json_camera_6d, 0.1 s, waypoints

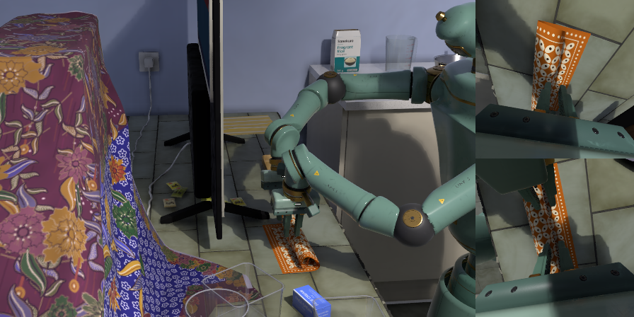R 122 150 1612, 4 100 9, -99 5 -14, 16. L 135 181 1531, -4 82 58, -99 5 -14, 16. Base. Camera 776, 0 -94 -35
{"right": {"position": [0.122, 0.150, 1.612], "rotation": [0.144, 0.087, -0.986, -0.989, 0.048, -0.141], "gripper": 0.016}, "left": {"position": [0.135, 0.181, 1.531], "rotation": [0.141, 0.575, -0.806, -0.989, 0.050, -0.138], "gripper": 0.016}, "base": [0.000, 0.000, 0.000]}

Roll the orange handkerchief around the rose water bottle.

{"right": {"position": [0.162, 0.146, 1.617], "rotation": [0.132, 0.088, -0.987, -0.991, 0.041, -0.129], "gripper": 0.016}, "left": {"position": [0.175, 0.177, 1.536], "rotation": [0.127, 0.576, -0.808, -0.991, 0.043, -0.126], "gripper": 0.016}, "base": [0.000, 0.001, 0.000]}
